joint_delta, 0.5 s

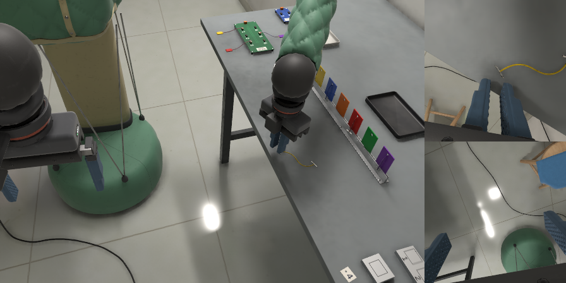R joints 94 9 -79 72 -90 101 -117, 872 133 259, 0 0 -100, 0 -100 0, 110. L joints -45 108 26 110 95 -66 -32, 656 561 32, 1 0 -100, 88 48 0, 13. Torso joints 584. Camera 1208 295 695, -66 12 -74, 17 99 2

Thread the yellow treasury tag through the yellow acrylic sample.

R500500500499500500500500 L498505500491507502683500
